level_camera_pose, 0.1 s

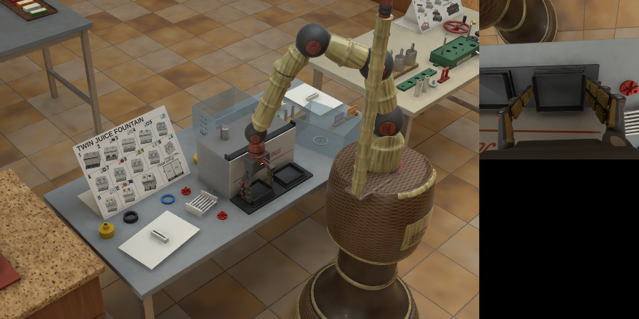R 86 1574 1862, 6 100 1, -74 5 -67, 109. Base. Camera 1616, 1 61 79, 100 -1 0
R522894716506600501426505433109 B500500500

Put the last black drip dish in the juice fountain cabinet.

R521894716503600501426503433100
